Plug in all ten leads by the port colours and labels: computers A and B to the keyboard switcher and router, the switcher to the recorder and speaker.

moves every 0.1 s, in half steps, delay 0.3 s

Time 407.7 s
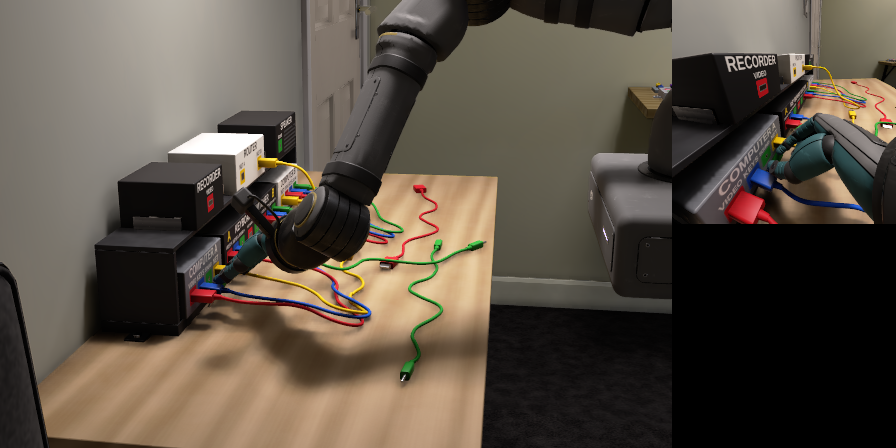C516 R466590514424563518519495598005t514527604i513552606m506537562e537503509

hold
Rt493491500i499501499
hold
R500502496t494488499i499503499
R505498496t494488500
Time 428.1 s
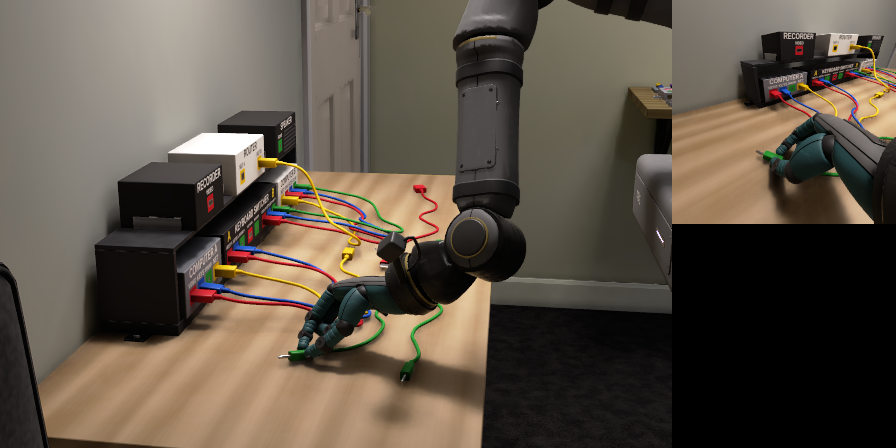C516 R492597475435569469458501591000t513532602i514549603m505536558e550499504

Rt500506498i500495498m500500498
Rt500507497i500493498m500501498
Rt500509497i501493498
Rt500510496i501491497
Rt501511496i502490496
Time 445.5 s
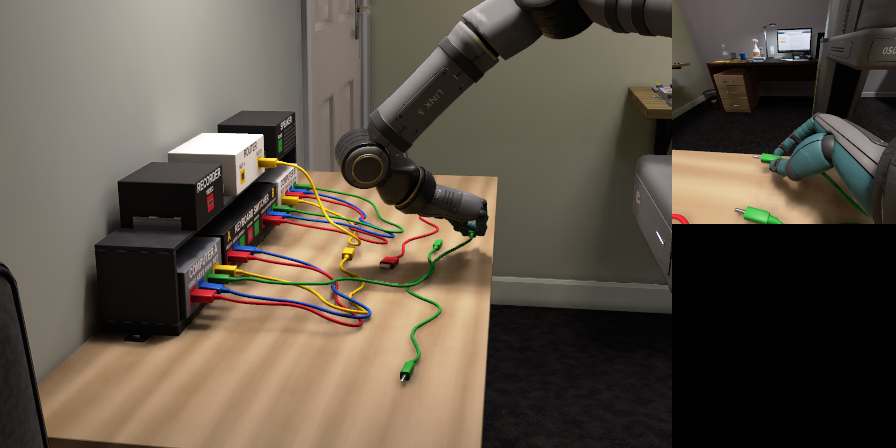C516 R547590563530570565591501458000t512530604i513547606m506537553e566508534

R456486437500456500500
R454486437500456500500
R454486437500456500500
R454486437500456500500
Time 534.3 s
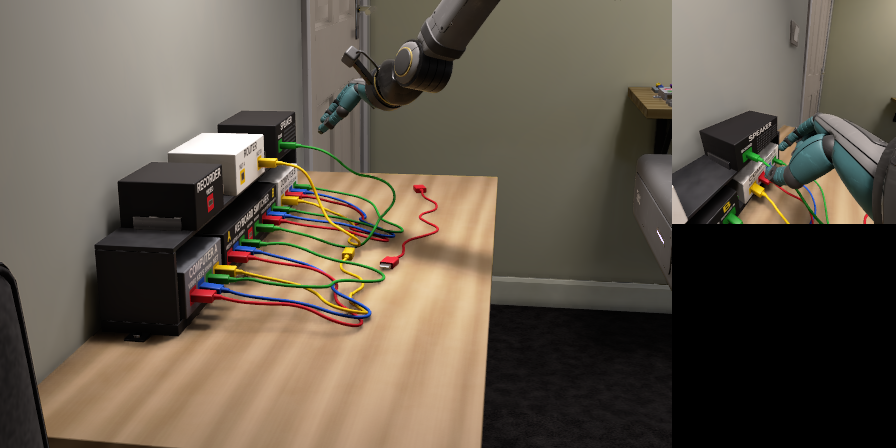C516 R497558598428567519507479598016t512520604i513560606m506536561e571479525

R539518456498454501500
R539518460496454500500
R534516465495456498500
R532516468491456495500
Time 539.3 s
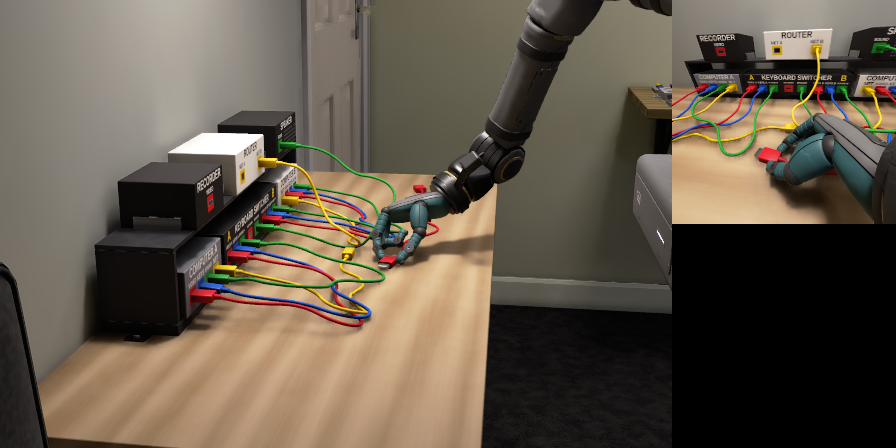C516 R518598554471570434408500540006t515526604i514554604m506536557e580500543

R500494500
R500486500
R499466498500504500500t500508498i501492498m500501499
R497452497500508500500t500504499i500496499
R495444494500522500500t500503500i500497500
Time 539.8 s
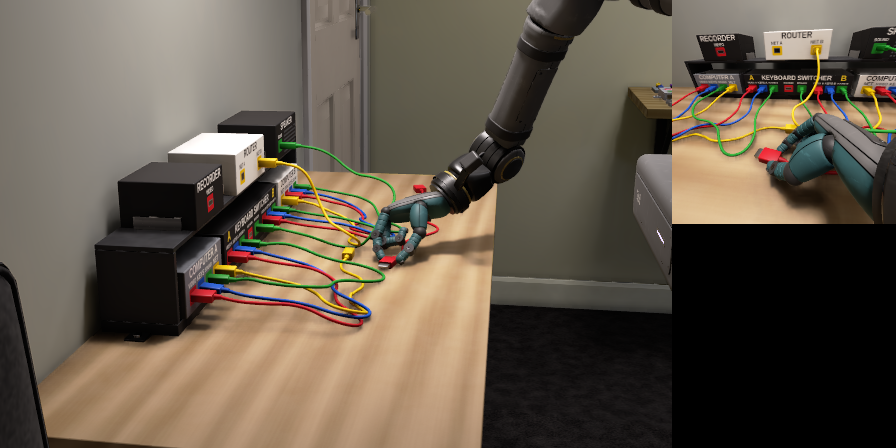C516 R518597554471570434408500540006t514526604i513553604m506536554e580500543

R493450490500534500500
R492462486501542502500i501496499m500500501
R492474486501544502500t501505499i501494499
R492484486500544500500
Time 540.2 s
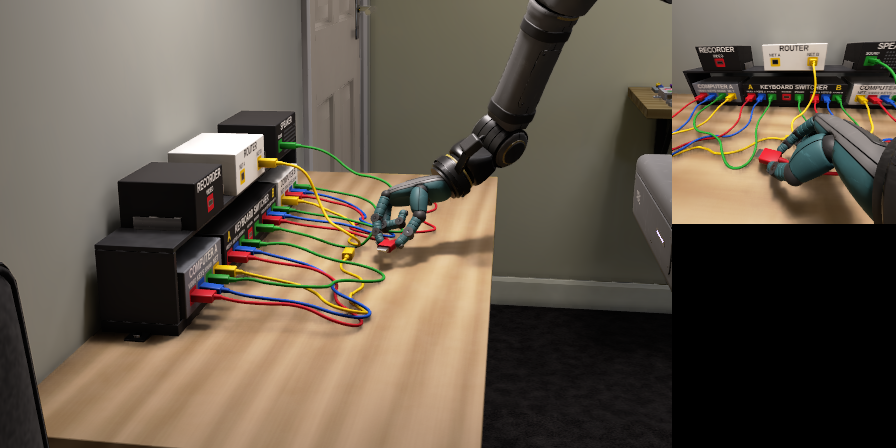C516 R518590554467570436411500545008t513526604i513554605m506537553e581493541

R491490484500544500500
R488494483500544500500
R488496483501546502500
R489496485500546500500
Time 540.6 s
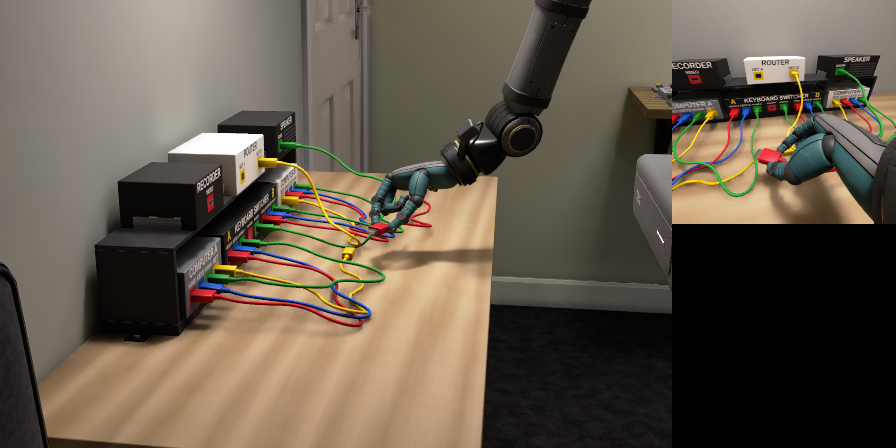C516 R516585552452570446424499565008t513525604i513554605m506537554e585483539

R488498488500546500500
R486498489502546499500
R484498490503546501500
R477498493503546501500t501507498
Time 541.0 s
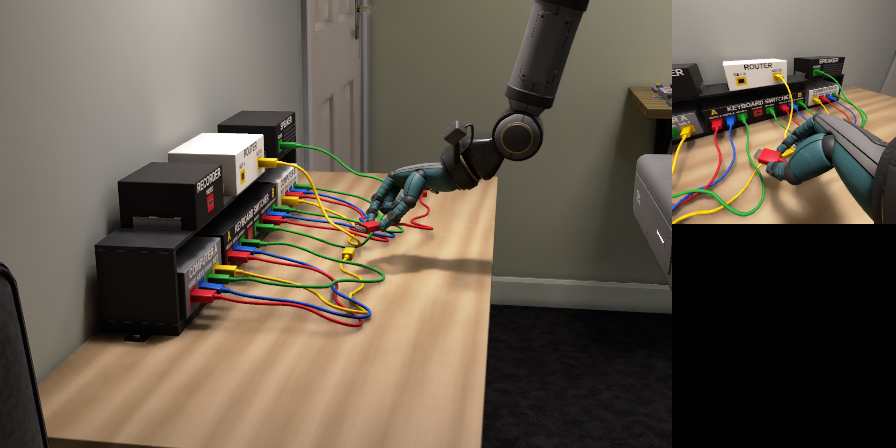C516 R513583549438569464448499586008t514525604i513554605m506537554e582480534

R468500497500546500500t501508498i501493498
R456502505500548500500t501509497i501491497m500500499
R448502511500546500500t501510497i501490497
R439504516502546499500t501512497i502489497
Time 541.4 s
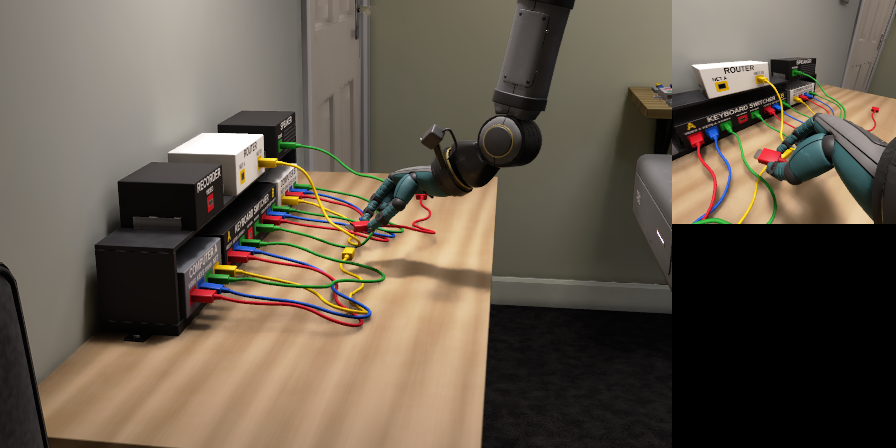C516 R510583548430569483474497597008t514525604i513554605m506537554e574479528

R437506520502544499500t501513496i502488496m500501499
R434512523500532500500
R434518530500520500500e470548496
R439522534t501510497i501490497
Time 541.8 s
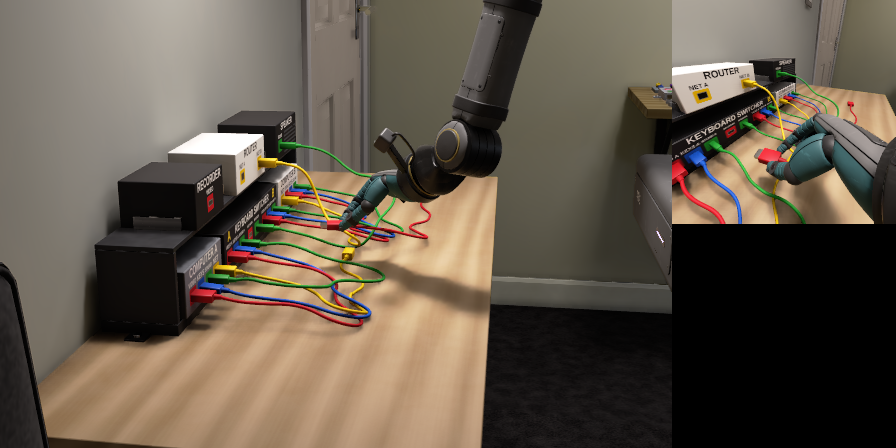C516 R501584550428570504503497600007t514526604i513553605m506537553e566481521

R444522532t501512496i502488496
R451518527
R457516522
R469510514t501510497i501489497
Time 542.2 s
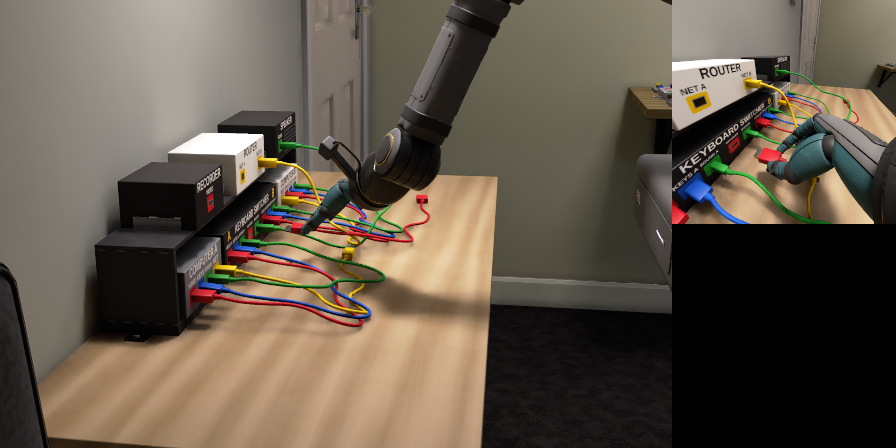C516 R490586555430570515518497598007t514527604i513553605m506538553e559490519

R479508507t500506498i500494498
Rt500505499i500495499m500499501
R496502502
Rm500499502
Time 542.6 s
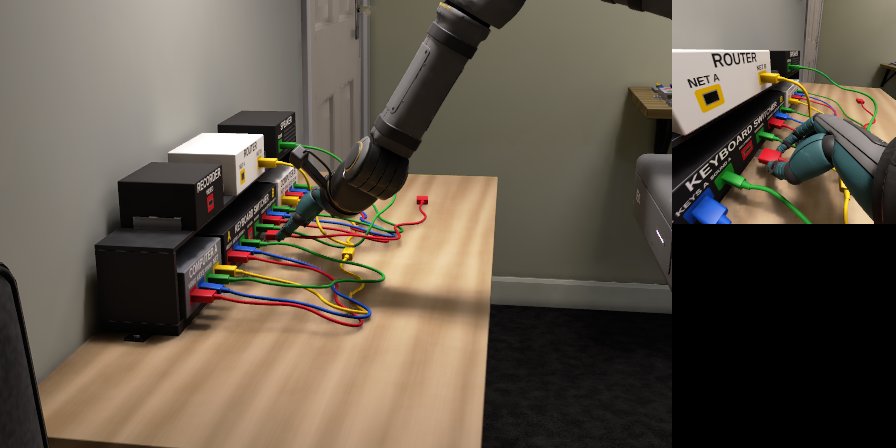C516 R481590559430570515518497598007t514526604i513553605m506538553e556497519

hold
hold
R496498502501502502500
R495498502500502504500
R492498501501502506500
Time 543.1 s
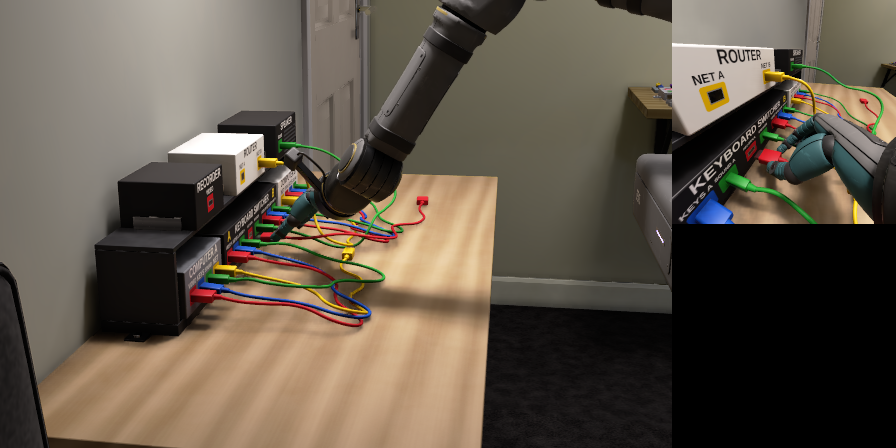C516 R480590560430570515518497598007t513526604i513554605m506537554e556498519

R493498503501502506500
R492498501
R495498502
R494498501
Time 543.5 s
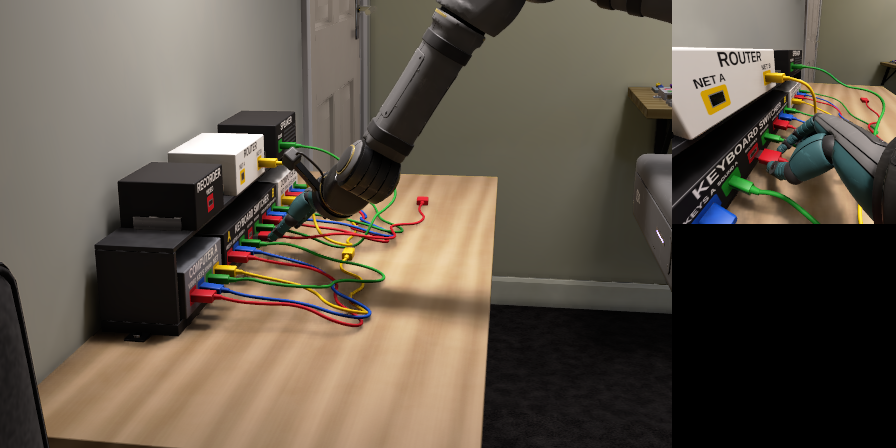C516 R479590560428568516519497598007t513526604i513554605m506537554e556499519

hold
R494500501
R495500502t501506499i501492498
R495500502t502508498i502491497m500501499
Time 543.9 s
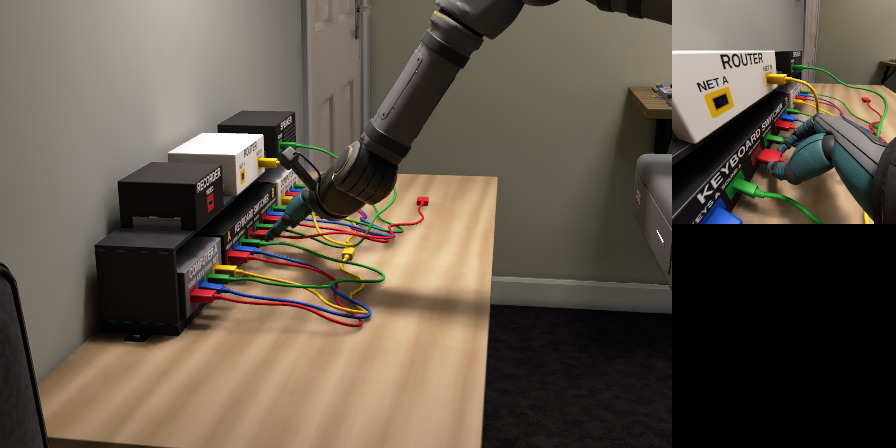C516 R477590560428567517520497598007t513526604i513554605m506537554e555500518

Rt503509498i502490497
Rt503511497i502489497
Rt503512496i502488496m500500499
Rt503513496
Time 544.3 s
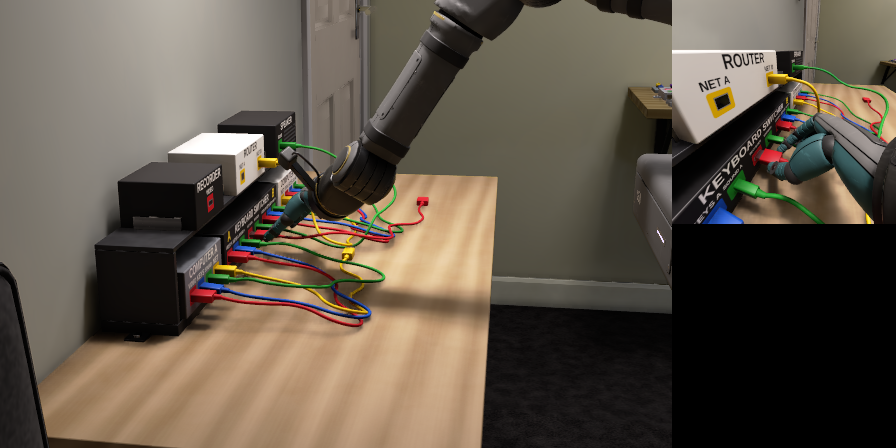C516 R477590561428567517520497598007t512526604i513553605m506537554e555500518

Rt503516494i502484494
R494500501t504526489i504475489m500500501
R491500500t505531484i506470484
Ri506469484m499500500
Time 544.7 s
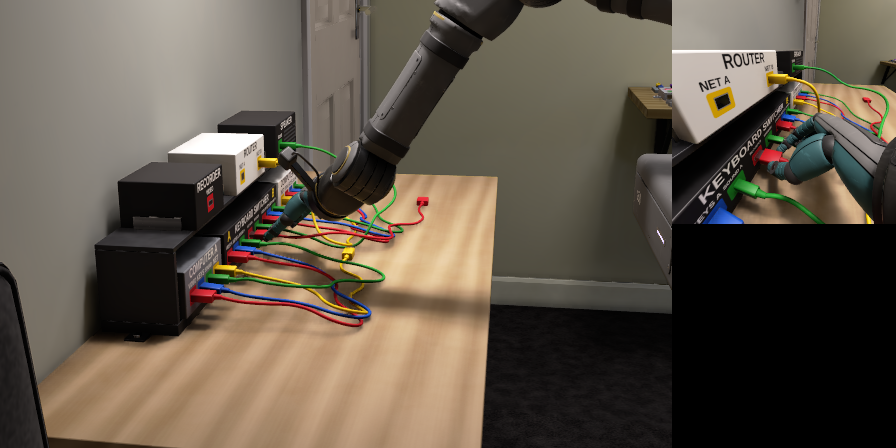C516 R477590561428567517520497598007t513526604i513553605m506538553e555500518

Rt506531485m500500499
Ri506469483
R494500501
hold
R493500499
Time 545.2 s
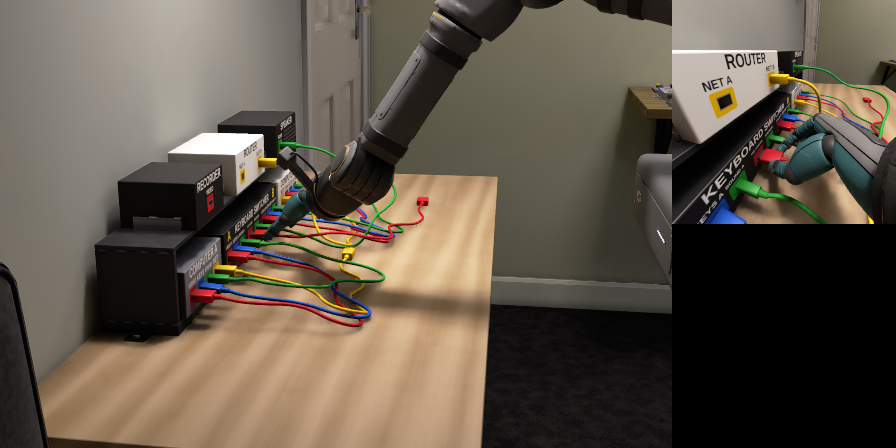C516 R477590560428567517520497598005t512528604i513553605m505538553e555500518

R490500498
R487502495
R486502493
R483502492
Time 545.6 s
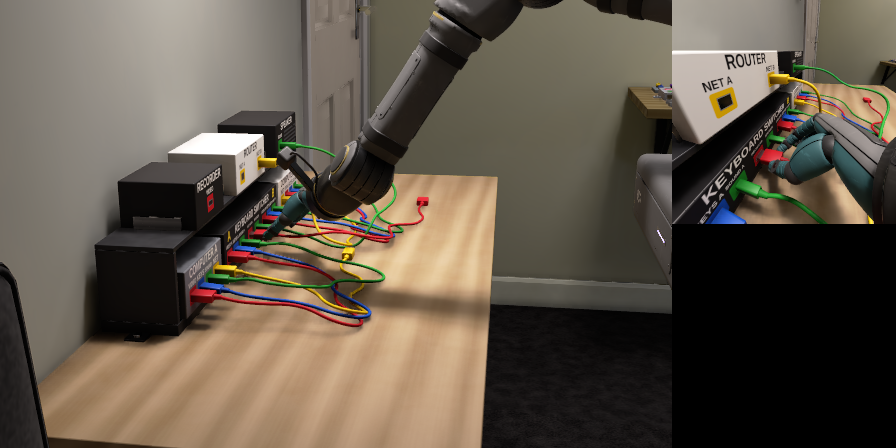C516 R477590560428567517520497598005t512528604i513553605m506538553e555500518

R482502495
R480502496
R479502496
R477502497
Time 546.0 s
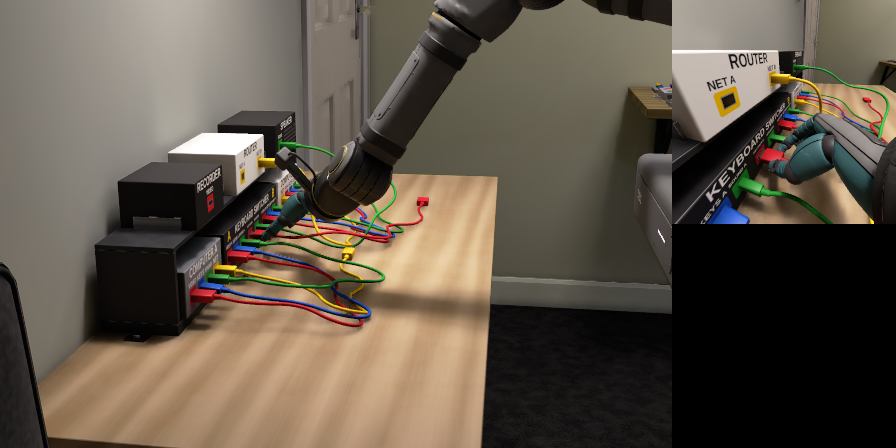C516 R476590560428567517521497598005t513528604i513553605m506538553e555501518

R475502498t504530484i506469484
R475502498
hold
hold
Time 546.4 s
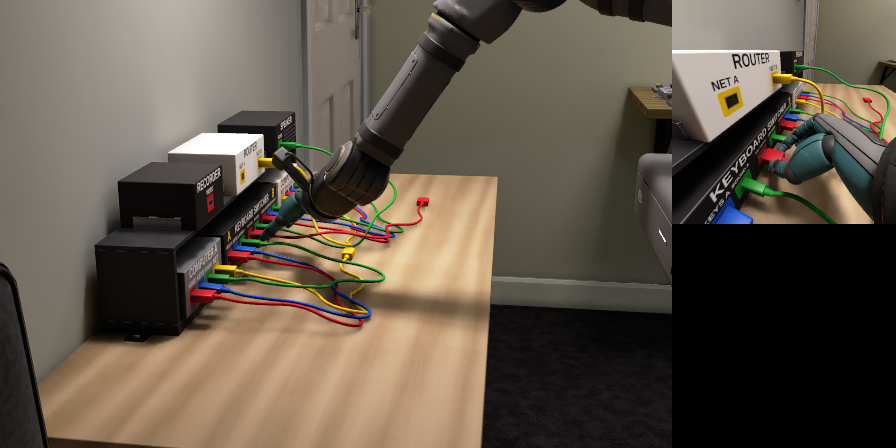C516 R475590560428567518521497598005t512528604i513554605m506538553e554502517

R480504496
hold
hold
R482504495
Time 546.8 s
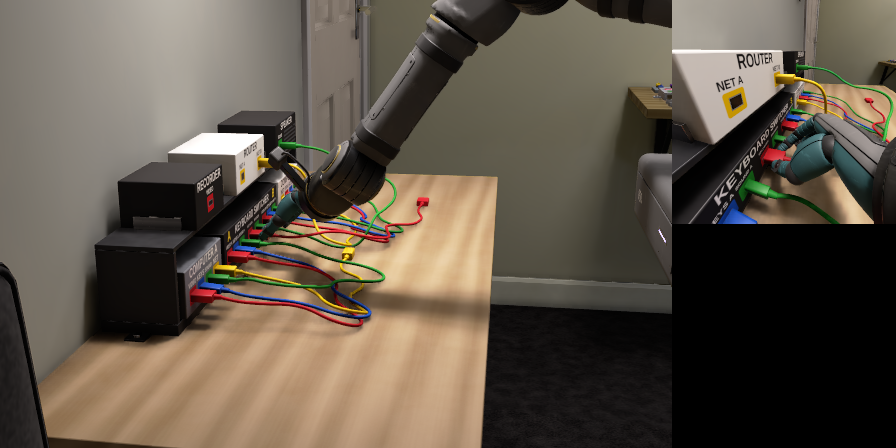C516 R474590560428567518521497598003t510531603i512556605m506538553e554502517

R481504493
hold
hold
R482504495
hold
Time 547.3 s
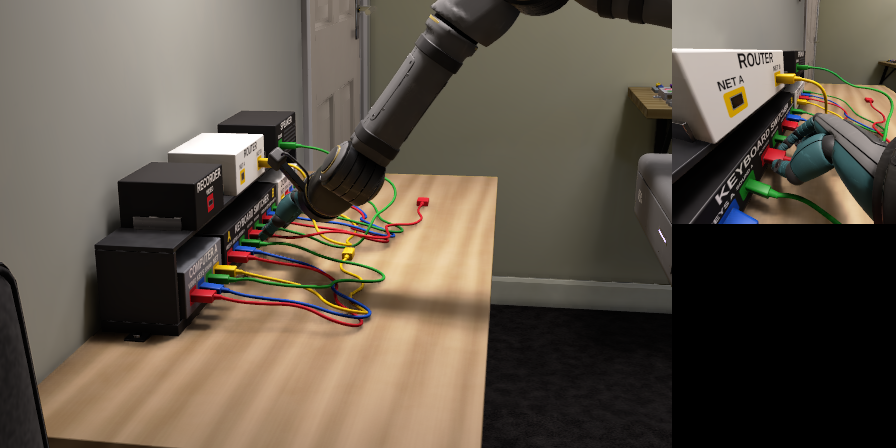C516 R474590560428567518521497598003t510531602i512556605m506538553e554502517

hold
R488504499t503514495i503481494
R493502499t499500500i500499500
R494502501t500499500i500501500
Rt500499500i500501500
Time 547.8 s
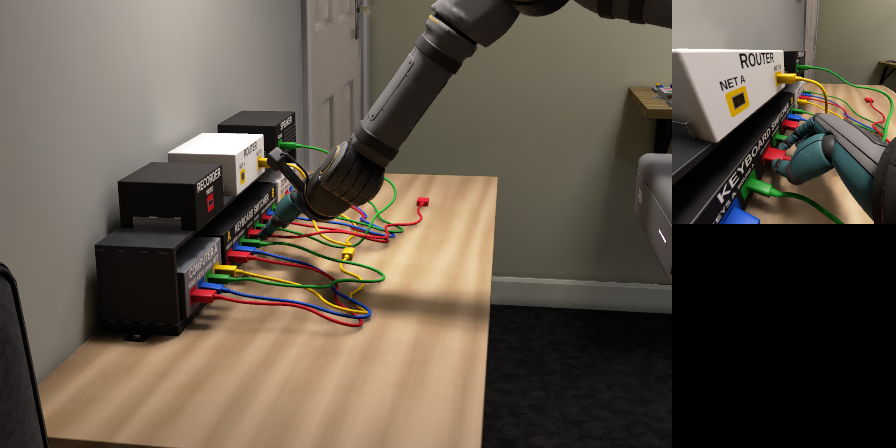C516 R474590560428567518521497598003t510531602i512556605m506538553e554503517

R496502500t500498500i500501500
hold
Rt501498500
Rt501499500
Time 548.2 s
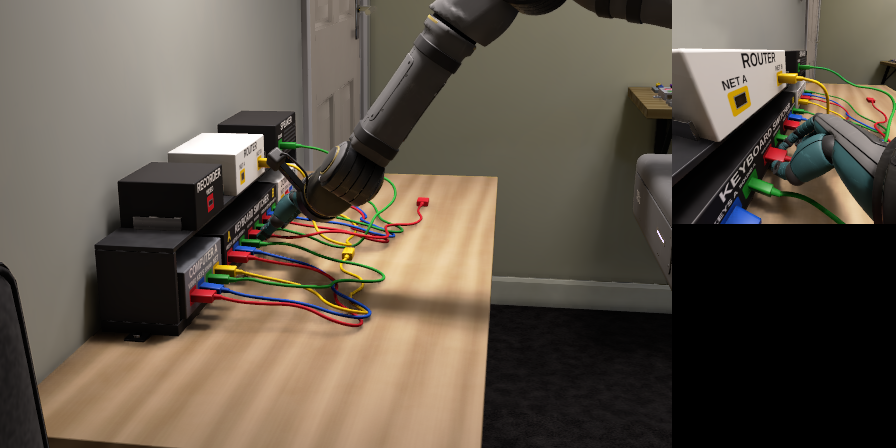C516 R473590560428567517520497598006t510529603i512559606m506538553e554502517

hold
R500498500
R502494499i501499499
R507486497
R516474491500502500500
R526462484500508500500
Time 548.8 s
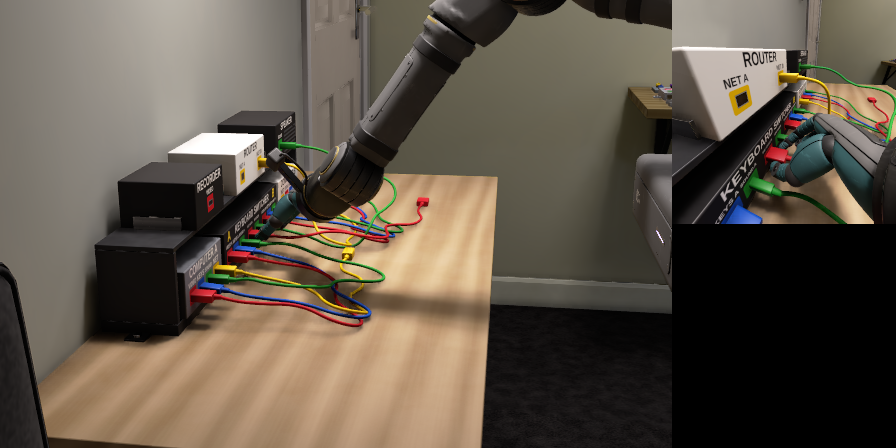C516 R473590560428567517520497598009t510528603i512560606m506538553e554502517

R537452475500518500500t500497500i500499500m500500502
R544450467499530498500t501496501i500498500m500500505
R547454463497538499500t502495502i500498501
R548464465497542499500m499500505
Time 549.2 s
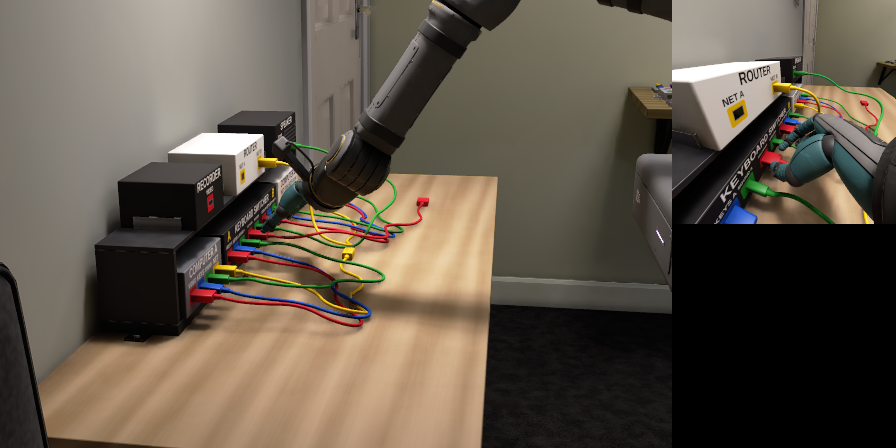C516 R476586558428567518522497598008t510528603i513559605m506538553e555497517

R544472467497542499500m499500505
R542476468497544497500i500499500m500500502
R541476468497544497500m500500502
R539478469497544499500
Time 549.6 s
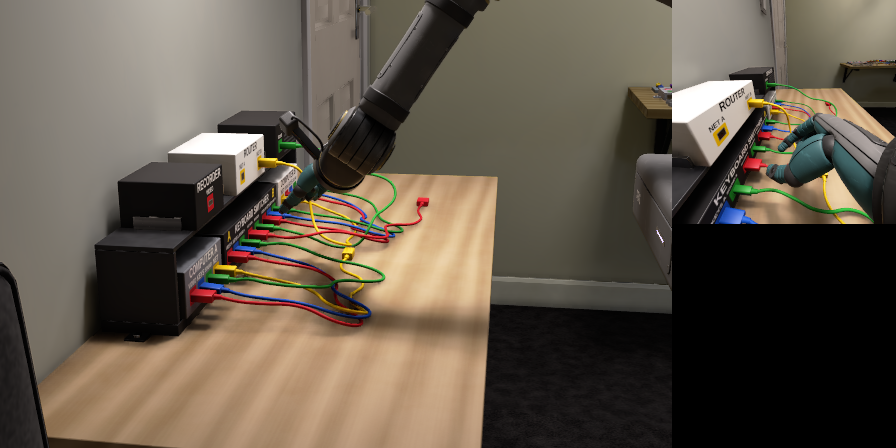C516 R485577552434567534544498590013t512522604i513558606m505537558e557489513

R538480472497540499500
R533482476497534499500m500500501
R523486483497526499500m500500501
R515490489498518501500
